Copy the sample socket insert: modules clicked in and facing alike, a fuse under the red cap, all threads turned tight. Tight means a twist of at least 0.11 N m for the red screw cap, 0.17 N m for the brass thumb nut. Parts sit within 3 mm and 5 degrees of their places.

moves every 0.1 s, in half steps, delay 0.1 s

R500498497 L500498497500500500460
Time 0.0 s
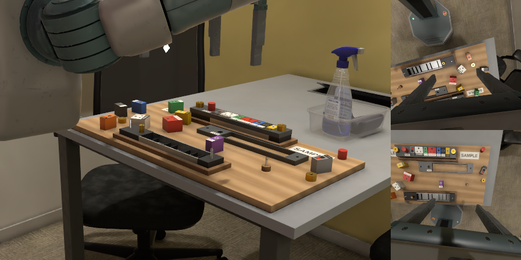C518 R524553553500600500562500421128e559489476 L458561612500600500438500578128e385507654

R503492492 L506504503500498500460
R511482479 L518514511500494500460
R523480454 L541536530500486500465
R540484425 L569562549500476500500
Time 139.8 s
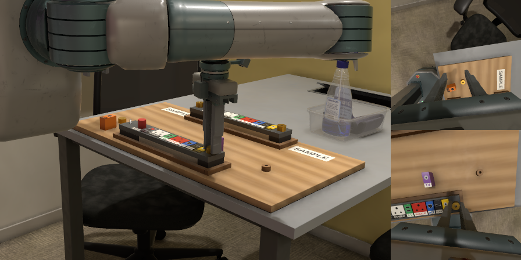C518 R513607549500600500528500404022e564527483 L427584650500600500571500570056e342524646

R499500499500648500500
R499500499500648500500
R499500499500648500500
R499500499500648500500e500510500
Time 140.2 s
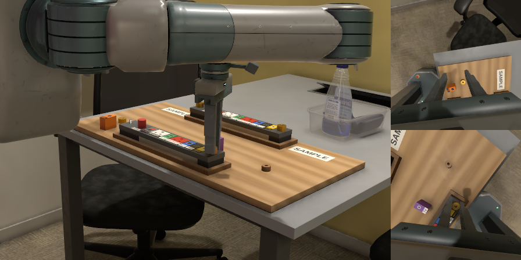C518 R513607549500600500446500416022e564529482 L427584650500600500571500570056e342524646

R499500499500648500500
R497500500500648500500
R497500500500648500500
R500500500500648500500
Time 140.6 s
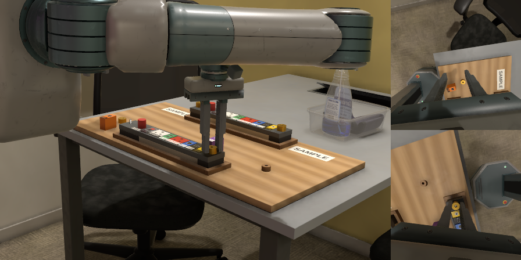C518 R513607549500600500401500485022e564531482 L427584650500600500571500570056e342524646

R500500500500648500500e499512501
R500500500500650500500
R500500500501650499500
R500500500501650499500
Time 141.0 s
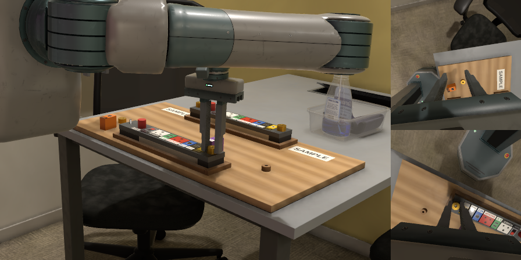C518 R513607549500600500424500565022e564533482 L427584650500600500571500570056e342524646

R500500500501648499500
R500500500500648500500e497514503
R501500499500646500500
R501500499500636500500
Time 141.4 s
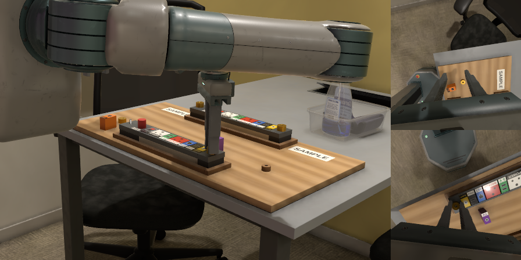C518 R513607549500600500499500600022e564535481 L427584650500600500571500570056e342524646

R501500499500620500500
R501500499500584500500
hold
hold
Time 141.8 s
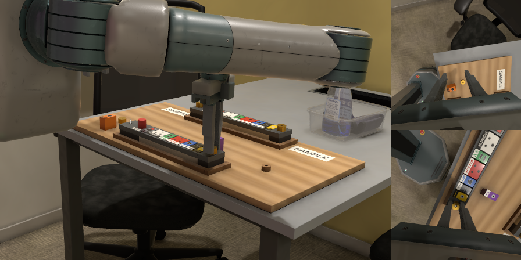C518 R513607550500600500551500586022e563538481 L427584650500600500571500570056e342523646

R500500497500504500500
hold
hold
hold
R500500497500462500512
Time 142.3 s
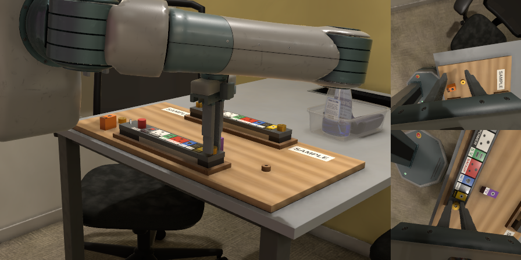C518 R513607550500600500553500585022e563538481 L427584650500600500571500570056e342523646

R500500497500422500500e501488501
R500500497500384500500
R499498499500366500500
R499498499500358500500
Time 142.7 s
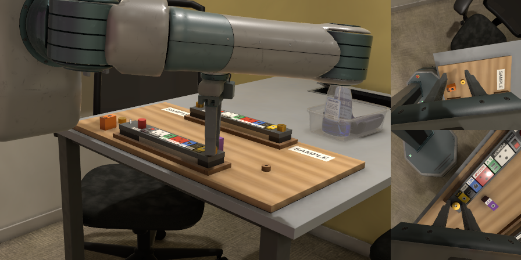C518 R513607549500600500502500600034e564536481 L427584650500600500571500570056e342523646

R500498497501354499500e501482501
R500498497501352499500
R500498497500352500500
R499498499500352500500
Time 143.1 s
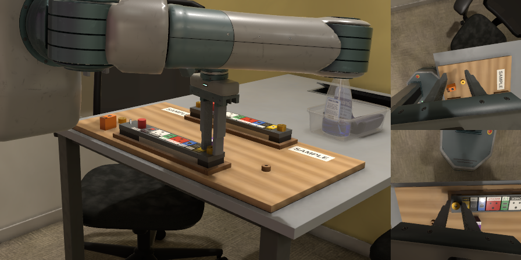C518 R513607549500600500426500568034e564533482 L427584650500600500571500570056e342523646

R499498499500352500500
R500498497501352501500e501484499
R500498497500352500500
R500498497500352500500
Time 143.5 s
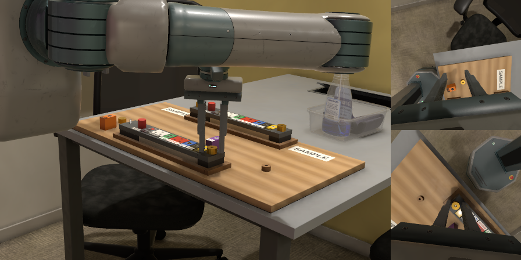C518 R513607549500600500401500489034e564531482 L427584650500600500571500570056e342523646

R499498499500352500500
R499498499500352500500
R500498497500352500500e498488504
R500498497500352500500
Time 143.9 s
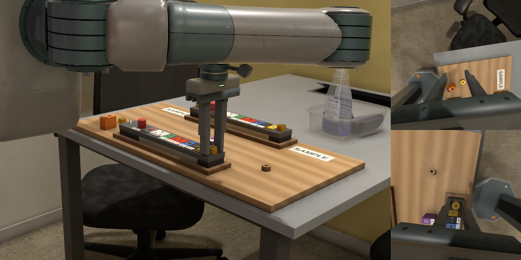C518 R513607550500600500443500418034e564529482 L427584650500600500571500570056e342523646

R500498497500352500500
R499498499500352500500e500488503
R500498497500352500500
R500498497500354500500
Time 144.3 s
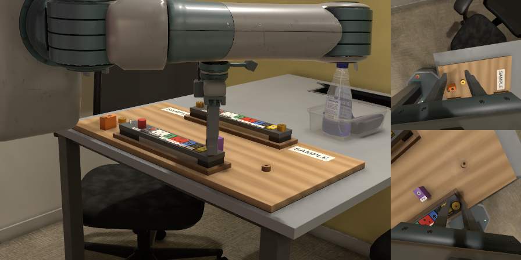C518 R513607550500600500524500403034e564527483 L427584650500600500571500570056e342524646

R500500497499362501500e500490506
R499500499500380500500
R499498499500420500500
R499498499500464500483
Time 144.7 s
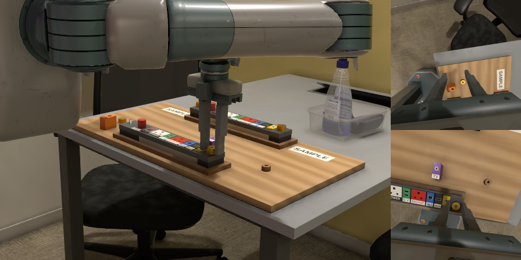C518 R513607550500600500581500442034e564525483 L427584650500600500571500570056e342523646

R500498497500514500500
R500498497500554500500
R500498497500594500500
R500498497500622500500e500506500
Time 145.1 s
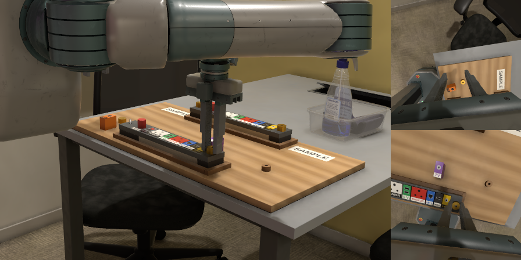C518 R513607549500600500568500427022e564526483 L427584650500600500571500570056e342523646

R500498497500640500500
R500498497500646500500
R500498497500648500500
R500498497500648500500e499514501
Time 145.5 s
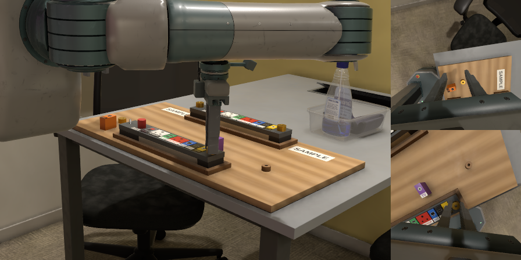C518 R513607550500600500493500400022e564528482 L427584650500600500571500570056e342524646

R500498497500648500500
R500498497500648500500
R500498497500648500500e499512501
R500498497500648500500
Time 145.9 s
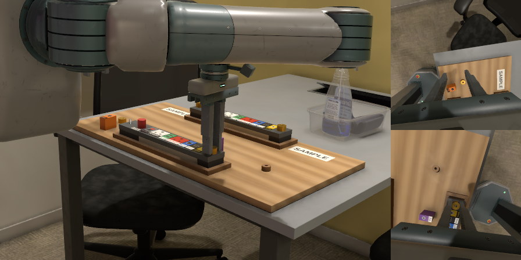C518 R513607550500600500421500439022e564530482 L427584650500600500571500570056e342524646

R500498497500648500500
R500498497500648500500e499512501
R500500497500650500500
R500500497500650500500
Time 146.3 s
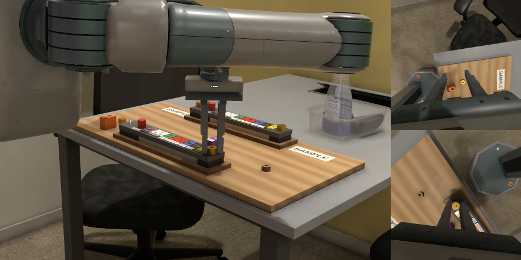C518 R513607550500600500402500520022e564532482 L427584650500600500571500570056e342523646

R500500497500648500500e499512501
R500500497500648500500
R500500497500640500500
R500500497500620500500
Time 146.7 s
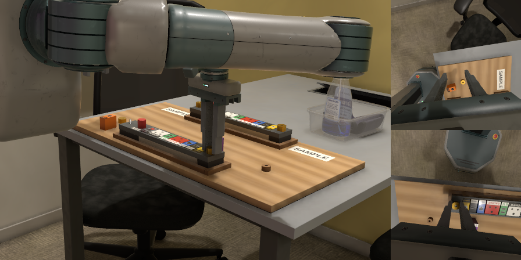C518 R513607550500600500449500586022e564534482 L427584650500600500571500570056e342523646

R500500497500590500500
R500498497500556500500
hold
hold
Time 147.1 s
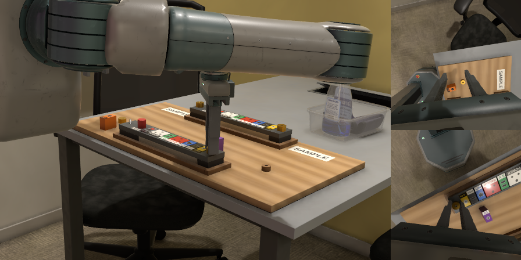C518 R513607550500600500487500599024e564536481 L427584650500600500571500570056e342524646

hold
hold
R499498499500500500510
hold
hold
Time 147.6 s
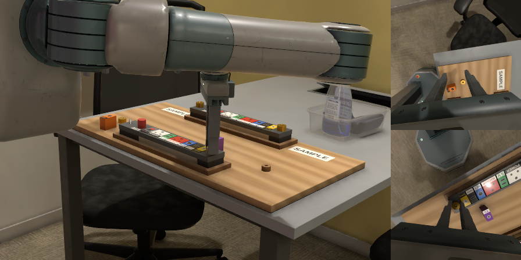C518 R513607550500600500488500599034e564536481 L427584650500600500571500570056e342523646

hold
R500494497 L502498496500494500486
R500480497 L507502493500476500500
R502458493e503470497 L518510487500452500500
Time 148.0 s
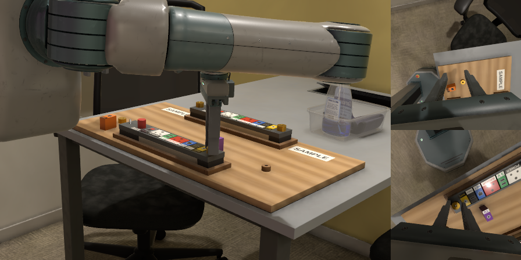C518 R513606550500600500488500599034e564535482 L427584650500600500568500573042e343524646

R509426483e506448486 L529524479500418500500
R520404471e511434468 L542536472500392500500
R535400452 L556552463501380499500
R547410438 L563562459501376499500
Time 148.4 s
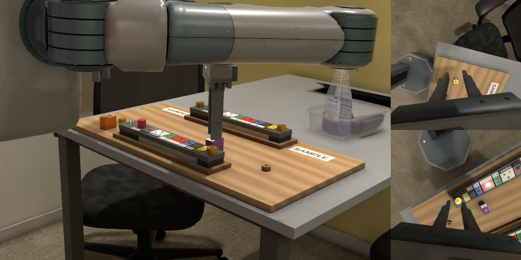C518 R516593546500600500488500599034e565526477 L433590646500600500521500598042e349525649

R548432437 L566572456500376500500e571518525
R539458448 L561578460499376499500
R526482463 L554582464499378499500
R512494478 L544576471500390500500
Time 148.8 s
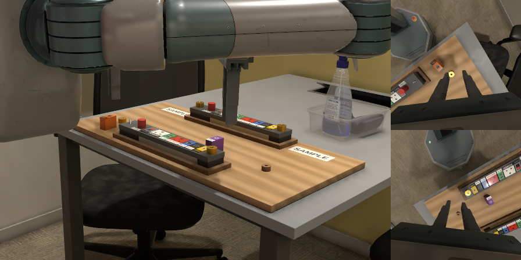C518 R523584537500600500488500599034e567521465 L444603640500600500453500588042e360528652

R506498489 L534564478501410499500
L520546487501444499500
L509530492500472497500
L502514496
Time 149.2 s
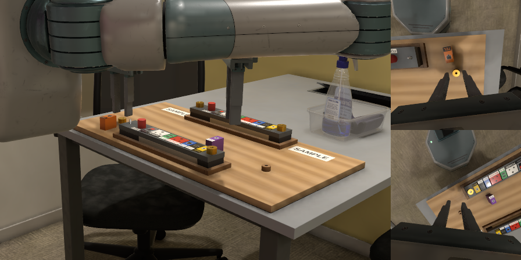C518 R524584536500600500488500599034e567521463 L448613637500600500422500562042e365533653

hold
L499498499500500500500
L499498499
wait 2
L497508500501498501500
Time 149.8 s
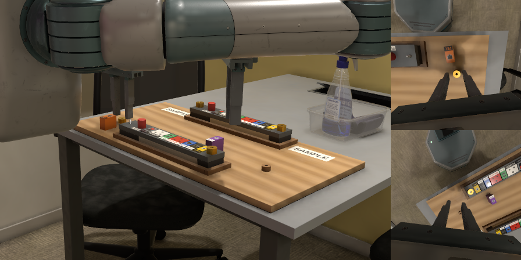C518 R524584536500600500488500599034e567521463 L448613637500600500421500561042e365533653

L496516501
L496518501
L497512500
hold
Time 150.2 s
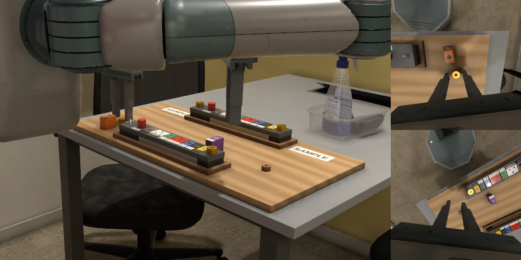C518 R524584536500600500488500599034e567521463 L448616638500600500420500561042e365534653

L500500497500500500476
hold
hold
hold
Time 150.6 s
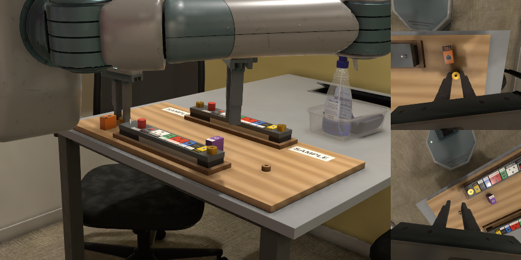C518 R524584536500600500488500599034e567521463 L448616638499600500420500561023e366534653

hold
L499488496501498499500
L500474492501492499500
L505446476501470499500e508478503
L510426458500448500500
L519420434500422500500
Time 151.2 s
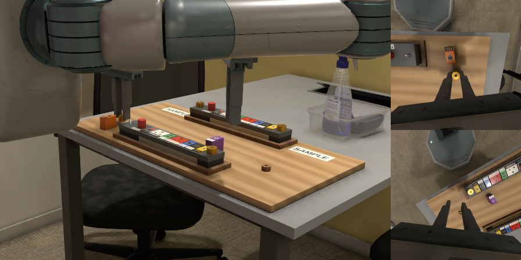C518 R523584536500600500488500599034e567521463 L448612636500600501415500553023e366532653

L524426416499406501500
L527446402499396501500
L527466399497394500500
L527486402499396499500e576498506
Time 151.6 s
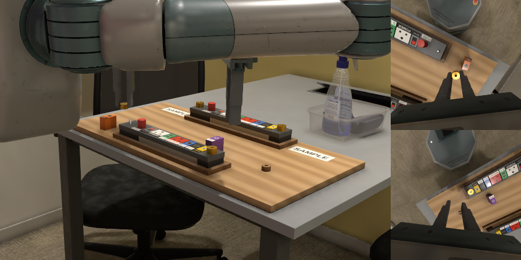C518 R524584536500600500488500599034e567521463 L452600623500600501400500503023e376529655

L522502415499404499500
L517510433499420499500
L510512458500446500500
L504508478500470500500
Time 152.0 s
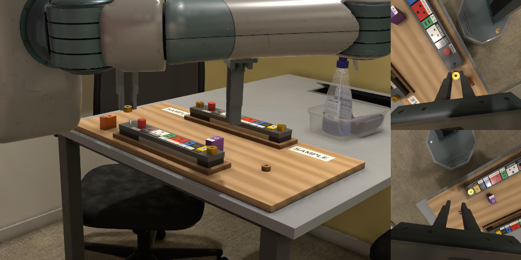C518 R524584536500600500488500599034e567521463 L456601609500600500412500453023e386530655

L500504492
hold
hold
hold
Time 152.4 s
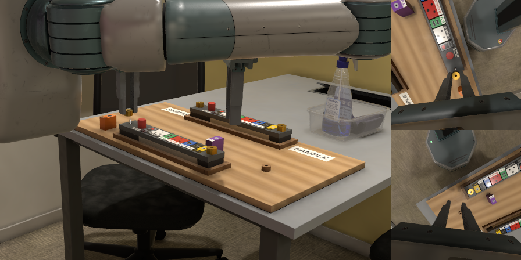C518 R524584536500600500488500599034e567521463 L456602608500600500416500445023e386531655

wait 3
L505500490
L508502485
L511504482
L508504485
L505506490
